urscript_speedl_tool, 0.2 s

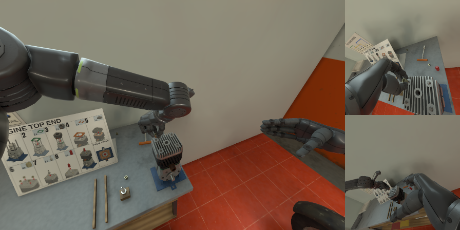R 302 268 252, -97 17 -14, -14 6 99, 96, tips 15 -12 123, 21 106 124, 4 106 125, -13 107 122, -28 104 102. L -66 366 358, 0 100 0, 80 0 -60, 5, tips 15 -35 124, 24 -54 126, 6 -54 125, -10 -43 56, -22 -42 51. Base. Camera 638, 0 61 79, 100 0 0

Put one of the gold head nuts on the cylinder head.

speedl(in_tool([0.000, 0.000, 0.000, 0.00, 0.00, 0.00]), a=5) # right
rq_move(0) # right
set_thumb([0.000, 0.000, 0.000]) # right
set_index([0.000, 0.000, 0.000]) # right
set_middle([0.000, 0.000, 0.000]) # right
set_ring([0.000, 0.000, 0.000]) # right
set_little([0.000, 0.000, 0.000]) # right
speedl(in_tool([0.000, -0.004, 0.025, 0.00, 0.00, 0.00]), a=5) # left
rq_move(255) # left
set_thumb([0.000, 0.000, 0.000]) # left
set_index([0.000, 0.000, 0.000]) # left
set_middle([0.000, 0.000, 0.000]) # left
set_ring([0.000, 0.000, 0.000]) # left
set_little([0.000, 0.000, 0.000]) # left
set_base([0.000, 0.000, 0.00])
